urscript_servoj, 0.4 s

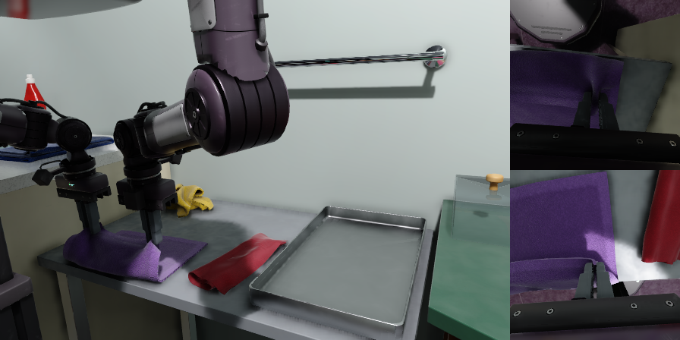R joints 3 5 -59 85 -13 -80 73, 281 76 794, 6 0 -100, 0 -100 0, 4. L joints -33 8 4 109 -28 -70 28, 273 246 793, 6 0 -100, 1 100 0, 10. Torso joints 871. Base. Camera -257 -432 1104, 86 44 -25, 44 -90 -4
servoj([0.0564, 0.0842, -1.0382, 1.4799, -0.2272, -1.4026, 1.2668]) # right
rq_move(245) # right
servoj([-0.5808, 0.1439, 0.0725, 1.8995, -0.4894, -1.2234, 0.4842]) # left
rq_move(231) # left
set_torso([0.871])
set_base([0.000, 0.000, 0.0000])

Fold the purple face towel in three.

servoj([0.0943, 0.0431, -0.9905, 1.3628, -0.3078, -1.3439, 1.2933]) # right
rq_move(243) # right
servoj([-0.4922, 0.1543, 0.0450, 1.7920, -0.4697, -1.2239, 0.4771]) # left
rq_move(236) # left
